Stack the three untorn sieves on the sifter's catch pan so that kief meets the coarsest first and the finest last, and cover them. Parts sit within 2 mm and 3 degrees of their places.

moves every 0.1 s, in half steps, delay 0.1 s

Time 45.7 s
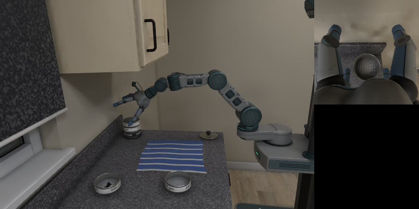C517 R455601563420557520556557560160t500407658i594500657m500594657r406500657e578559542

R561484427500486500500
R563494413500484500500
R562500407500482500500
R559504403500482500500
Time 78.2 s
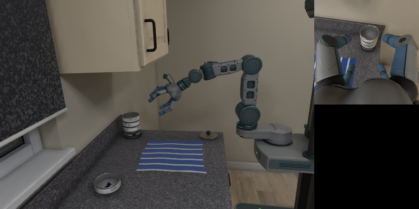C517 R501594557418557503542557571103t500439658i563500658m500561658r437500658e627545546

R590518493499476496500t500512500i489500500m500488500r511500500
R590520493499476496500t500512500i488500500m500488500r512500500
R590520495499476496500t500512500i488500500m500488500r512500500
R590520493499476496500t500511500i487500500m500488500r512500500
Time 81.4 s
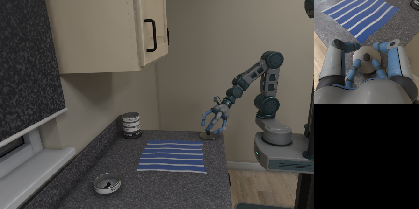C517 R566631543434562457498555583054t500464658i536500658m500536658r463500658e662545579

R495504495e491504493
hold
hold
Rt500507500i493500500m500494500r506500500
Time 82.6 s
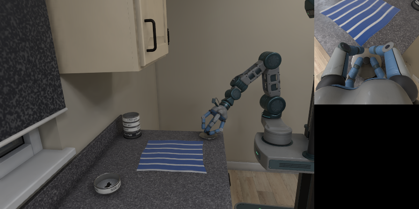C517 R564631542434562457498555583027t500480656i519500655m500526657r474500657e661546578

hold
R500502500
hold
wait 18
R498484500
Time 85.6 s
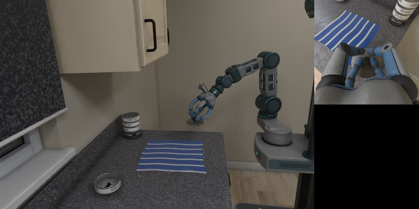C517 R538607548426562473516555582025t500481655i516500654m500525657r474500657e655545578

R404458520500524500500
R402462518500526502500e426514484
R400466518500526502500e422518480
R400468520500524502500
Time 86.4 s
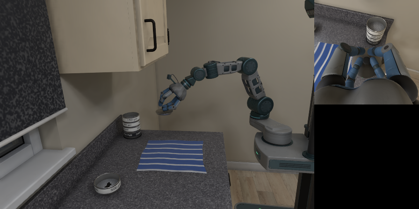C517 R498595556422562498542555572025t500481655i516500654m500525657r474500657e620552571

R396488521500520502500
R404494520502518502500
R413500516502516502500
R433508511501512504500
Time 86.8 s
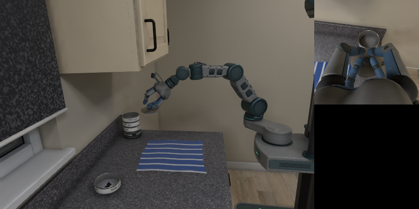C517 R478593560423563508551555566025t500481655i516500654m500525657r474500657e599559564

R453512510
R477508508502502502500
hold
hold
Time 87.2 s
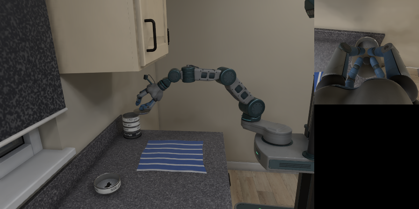C517 R471595562422562511553555565025t500481655i516500654m500525657r474500657e593562563

hold
hold
hold
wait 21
R484500503499500496500
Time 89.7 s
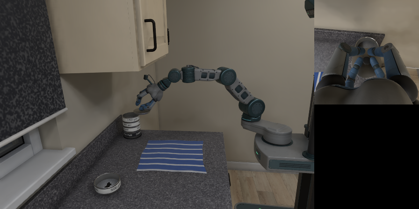C517 R471595562422562511552555565025t500481655i516500654m500525657r474500657e593562563

R466500505499500492500
R452504506498500490500
R448506506498500488500
R451506508498500488500
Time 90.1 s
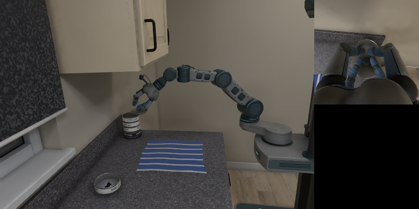C517 R464596563426566510556553564025t500481655i516500654m500525657r474500657e580567560

R452510506499500492500
R464510504499502496500
R474510504
R482506503500500502500
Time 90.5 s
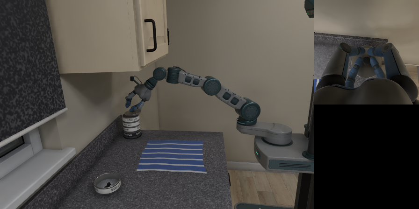C517 R455598564430571509559550563025t500481655i516500654m500525657r474500657e569574556

R487506504501500504500
R494506503502500510500e514502512
R504508499502500514500e534494521
R508504499503500516500
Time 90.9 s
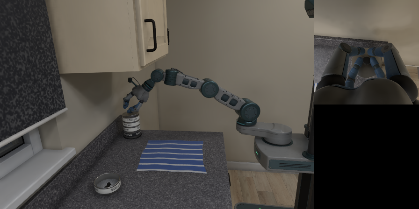C517 R453600564426566510556553564025t500481655i516500654m500525657r474500657e571575558

R508504499502500514500
R504506497501500508500
R502504500
hold
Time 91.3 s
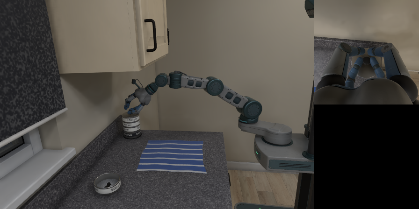C517 R454600564422561511553555564025t500481655i516500654m500525657r474500657e576574560

R500502498
hold
hold
hold
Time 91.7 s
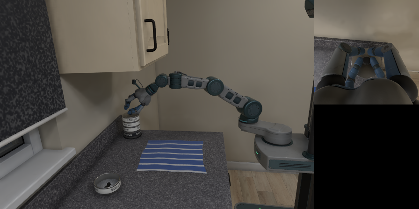C517 R454601564422561511553555565025t500481655i516500654m500525657r474500657e576574560

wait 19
R498498500
Rm500492497
Rt500496501i504500501m500496498r504500498
Rt500488502i513500503m500505500r496500500
Rt500484502i519500503m500510500r490500500
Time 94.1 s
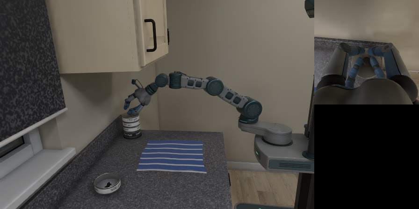C517 R454601564422561511553555565031t500477656i521500655m500527657r473500657e575574560

R500500500t500487502m500510501r490500501
Rt500493501m500508501
Rm500503500r497500500
Rm500501500
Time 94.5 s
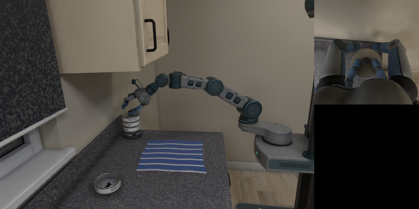C517 R454601564422561511553555565054t500464658i536500657m500536657r464500657e575574560

hold
R500498500
R502494500t500494500i506500500m500506500r494500500
R512486498t500482500i518500500m500518500r482500500
R528478497t500472500i529500500m500528500r472500500
R548468496t500465500i536500500m500535500r465500500
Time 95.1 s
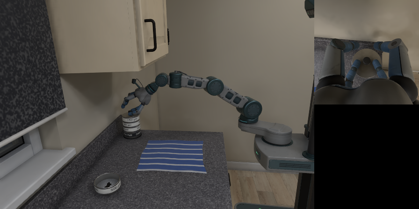C517 R456598564422561511552555565086t500447658i551500658m500551658r448500658e578572560

R566464493t500463500i539500500m500538500r462500500
R576466492i527500500m500527500r473500500
R579472489i517500499m500518499r482500499
R579478489t500494499i509500499m500509499r491500499
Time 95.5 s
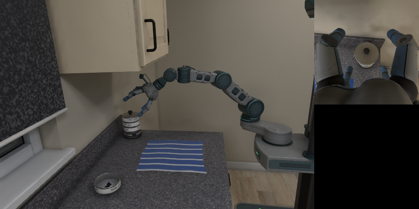C517 R469592562421561511552556565157t500411658i587500658m500587658r413500658e593563563

R578482491
R564488494
R548494494t500499500
R526498496
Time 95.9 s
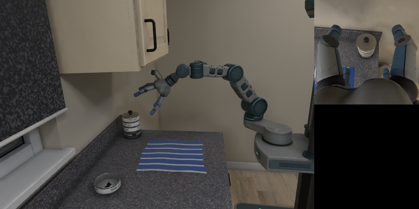C517 R485588560421561511552556565160t500407657i594500657m500593658r407500657e606556565

hold
hold
hold
hold
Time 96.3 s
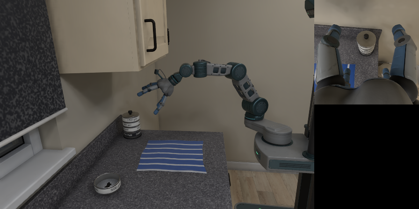C517 R486588560422561511552555565160t500406657i594500657m500593658r407500657e607556565

hold
hold
hold
hold
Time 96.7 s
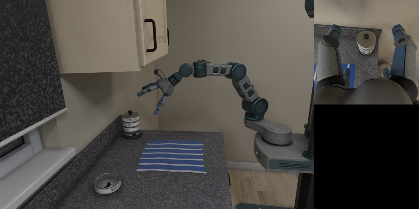C517 R486588560422561511553555565160t500406657i594500657m500593658r407500657e607556565

hold
hold
hold
hold
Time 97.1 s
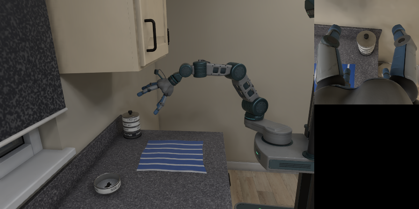C517 R486588560422561511553555565160t500406657i594500657m500593658r407500657e607556565

done
